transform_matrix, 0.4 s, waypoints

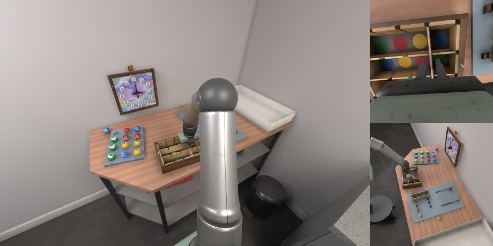R 525 -187 52, 14 -1 -99, -12 -99 0, 22. Camera 9 109 704, 69 -37 -62, -47 -88 0
matrix: 0.983 -0.117 0.140 0.525 -0.116 -0.993 -0.014 -0.187 0.140 -0.002 -0.990 0.052; gripper: 0.022

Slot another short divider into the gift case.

matrix: 0.985 -0.108 0.134 0.527 -0.108 -0.994 -0.010 -0.197 0.134 -0.004 -0.991 0.090
